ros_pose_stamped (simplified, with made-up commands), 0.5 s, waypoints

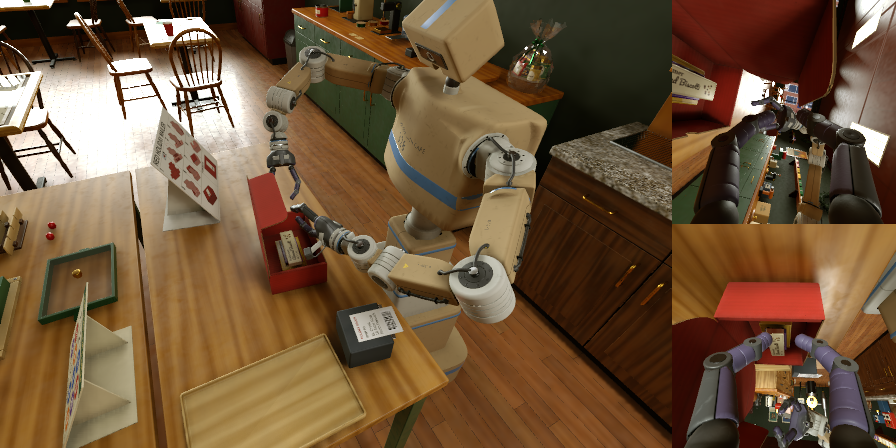R 448 -154 134, 4 56 -83, -100 5 -2, 25, tips 0 -21 146, 0 20 147. L 454 65 227, 46 -88 -11, 26 1 97, 23, tips 0 22 146, 0 -18 146. Base. Camera 589 770 825, -25 -71 -66, -95 31 2
right_pose: {position: {x: 0.4481, y: -0.1535, z: 0.1337}, orientation: {x: -0.661, y: 0.692, z: 0.195, w: 0.217}}
right_gripper: {position: 0.0252}
right_thumb: {thumb_x: 0.0000, thumb_y: -0.0215, thumb_z: 0.1463}
right_index: {index_x: 0.0000, index_y: 0.0204, index_z: 0.1466}
left_pose: {position: {x: 0.4542, y: 0.0648, z: 0.2273}, orientation: {x: 0.700, y: 0.260, z: 0.081, w: 0.660}}
left_gripper: {position: 0.0234}
left_thumb: {thumb_x: 0.0000, thumb_y: 0.0222, thumb_z: 0.1461}
left_index: {index_x: 0.0000, index_y: -0.0177, index_z: 0.1459}
base: {forward: 0.0000, left: 0.0000, turn_left: 0.000}

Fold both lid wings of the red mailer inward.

right_pose: {position: {x: 0.4877, y: -0.2061, z: 0.1582}, orientation: {x: -0.570, y: 0.682, z: 0.287, w: 0.357}}
right_gripper: {position: 0.0247}
right_thumb: {thumb_x: 0.0000, thumb_y: -0.0212, thumb_z: 0.1466}
right_index: {index_x: 0.0000, index_y: 0.0206, index_z: 0.1465}
left_pose: {position: {x: 0.4638, y: 0.1408, z: 0.2407}, orientation: {x: 0.684, y: 0.448, z: -0.171, w: 0.550}}
left_gripper: {position: 0.0257}
left_thumb: {thumb_x: 0.0000, thumb_y: 0.0219, thumb_z: 0.1466}
left_index: {index_x: 0.0000, index_y: -0.0205, index_z: 0.1468}
base: {forward: 0.0001, left: -0.0004, turn_left: 0.001}
